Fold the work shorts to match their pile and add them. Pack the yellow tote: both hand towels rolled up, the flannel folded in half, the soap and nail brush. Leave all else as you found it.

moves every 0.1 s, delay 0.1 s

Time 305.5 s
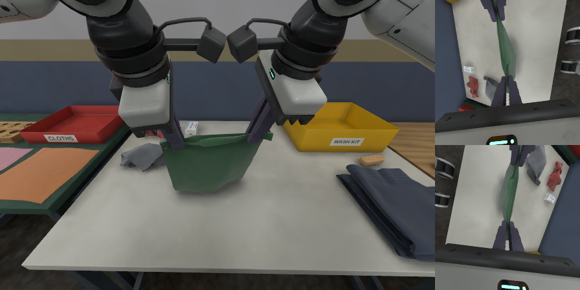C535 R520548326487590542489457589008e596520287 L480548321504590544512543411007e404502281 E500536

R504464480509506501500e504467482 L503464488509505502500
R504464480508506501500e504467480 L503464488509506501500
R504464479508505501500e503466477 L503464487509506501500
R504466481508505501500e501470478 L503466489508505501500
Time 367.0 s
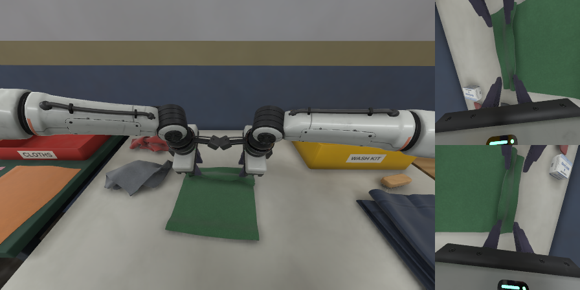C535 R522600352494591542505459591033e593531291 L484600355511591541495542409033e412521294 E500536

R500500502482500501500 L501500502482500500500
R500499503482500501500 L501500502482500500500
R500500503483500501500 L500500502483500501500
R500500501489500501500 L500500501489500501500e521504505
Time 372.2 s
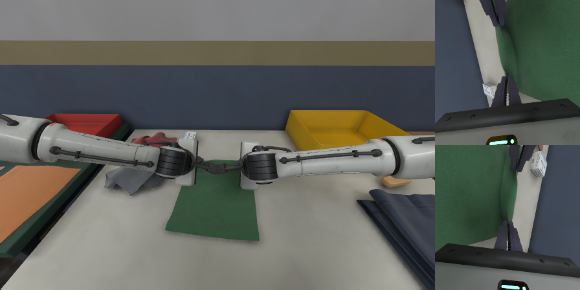C535 R522604364497564576505424564004e593538292 L484604367515564575494576436006e410528294 E500536

R499508494509501499500 L499509495510501499500
R499505496506500500500 L500505497
R500502498502500500500 L500502498502500500500
L500501499500500500495
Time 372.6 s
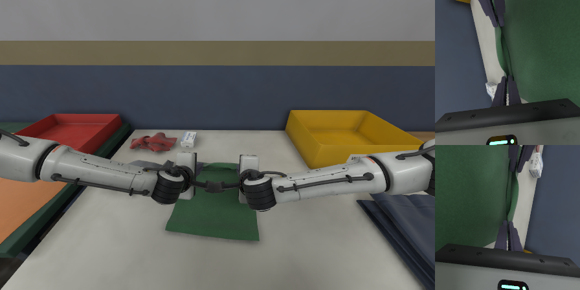C535 R522607361499554584505416554004e592543293 L484607365517554582495584446006e409535295 E500536

L500501500500500500500
hold
hold
hold
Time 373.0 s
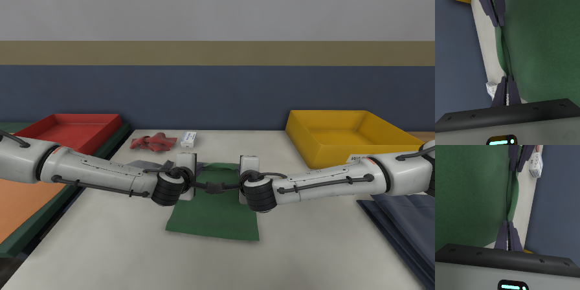C535 R522607361499554584505416554004e592543293 L484607365517553583495584447006e409535295 E500536

hold
hold
R500493501503500500500 L500493501503500500500
R500486501506500499500 L500485501505500500500
R500482501507500499500 L500482501507500500500
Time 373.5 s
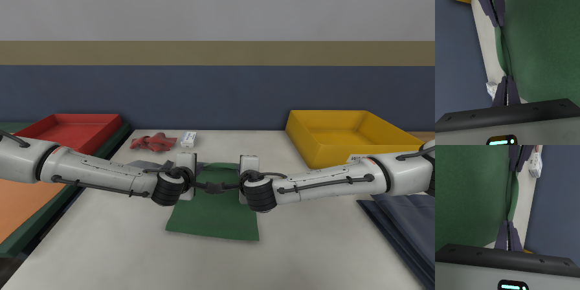C535 R522606361499553585505415553004e592543293 L484607365517552583495585448004e408535295 E500536

R500484501507500500500 L500484501507500499500
R500493500505500500500 L500493500505500499500
R500502498 L500501498
R500505496502500500500 L500505497502500500500
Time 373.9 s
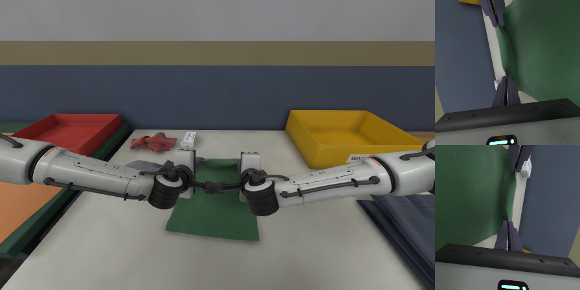C535 R522600362499545589504411545004e592543293 L484600365518545587496589455004e407535294 E500536

R500506496e497503501 L500506496
R500509495498500500500e498499501 L500509494497500500500
R499511493493500500500 L499511493493500501500
R499511492492500500500 L499511492492500501500
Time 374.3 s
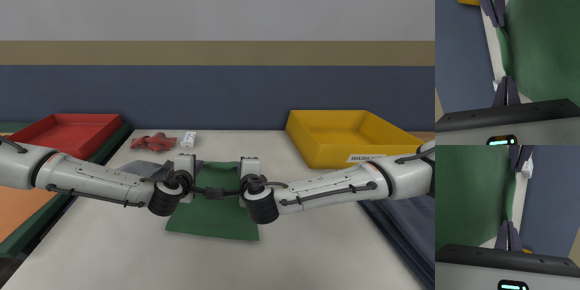C535 R522603360499545589504411545004e591544293 L484603363518546587496589454004e407537294 E500536

R500510492493500501500 L500510493493500501500
R500506495 L500506495
hold
hold
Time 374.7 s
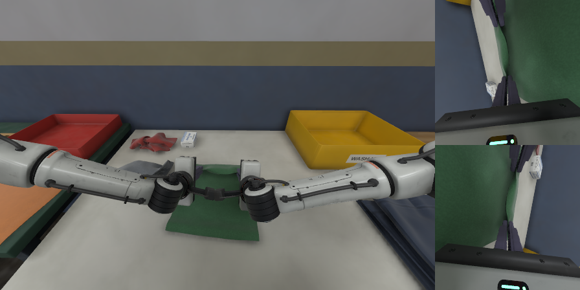C535 R522608357499553585505416553004e592544293 L484607360517553583495584447004e407536294 E500536

hold
R500500500499500500515 L500500500499500500514
R500499500498500500507 L500500500499500500507
L500499500499500500500
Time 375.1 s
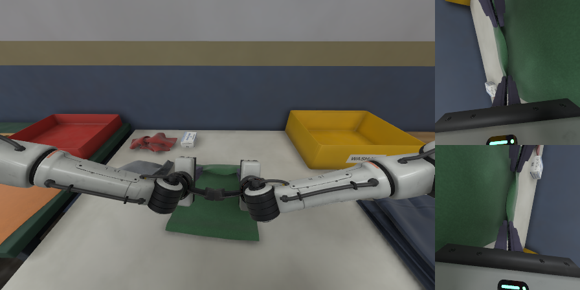C535 R521608357499554584505416554004e592544293 L484608360517554582495584446004e407536294 E500536

R500499499499500500504 L500499499498500500513e502492500
R500499499499500500500 L500498499e502493500
R500498498498500500507 L500498499498500500507
R500498495497500500500 L500498496497500500500
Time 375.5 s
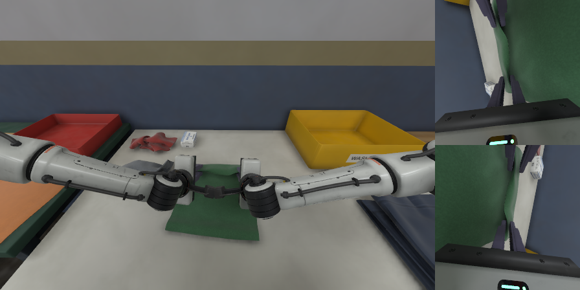C535 R521607356499556583505417556012e592543293 L484607360517556581495583444018e408533294 E500536

R500497492496500500500 L499496492496500501500
R500496490495500500500 L499495489496500501500
R499495490495500501504 L500496490495500500504
R500495494492500501500 L499495495492500500500
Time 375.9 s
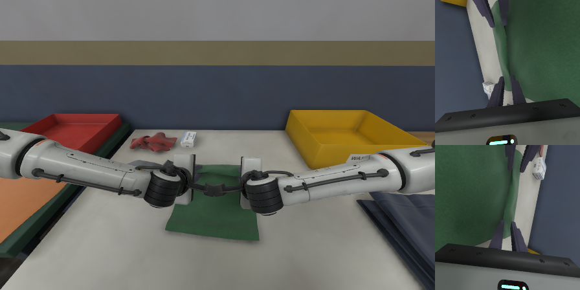C535 R521605353498561579505421561022e593541292 L484605356516561578494579440022e407530293 E500536

R500494499488500501504 L500494499488500501504
R500493501487500501500 L500493500487500502500
R500493500487500501504 L501492500487500502504
R500492500487500501500 L500492500487500501500
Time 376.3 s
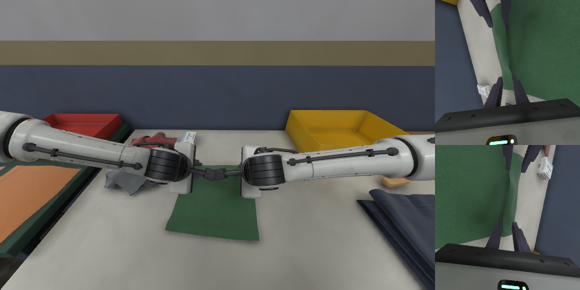C535 R521603352497573568507432573030e595536291 L484602355515573567493568427030e407524292 E500536

R500492501486500501500 L500493500486500501500
R500496503485500501500 L500496503484500501500
R500500506483500501505e492493503 L500499506483499501505
R500501508482500502500e488496505 L500501508482499502500
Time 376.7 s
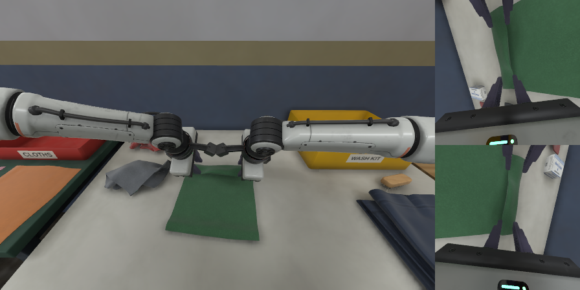C535 R521600353496586550508450586035e594532291 L484600357514586549492550414035e410518292 E500536

R500500508482500502500e486500506 L501501507482500502500
R501501507482500501500e481503508 L501501507482500501500
R501500507482500501505e477504509 L500501507482500501505
R500500507482500501500e474504508 L500500507482500501500
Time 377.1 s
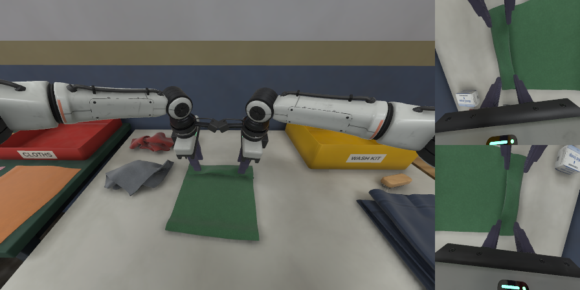C535 R522600356494597525509476597040e587531294 L484600360511597524491525403040e418521296 E500536

R500500506484501502500 L501499506483500501500
R500499504491501501500 L501499504490500501500
R501499501497500500500
hold
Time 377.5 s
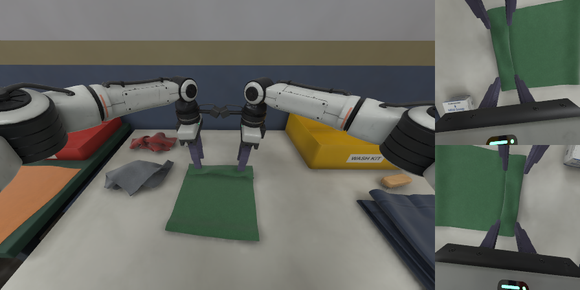C535 R521600358491599506509495599040e577533297 L484600361510599503491504401040e432527299 E500536

hold
hold
R500500501
R500502503500500500495 L500502502500500500496
R500507507499499500500 L500506506499499500500
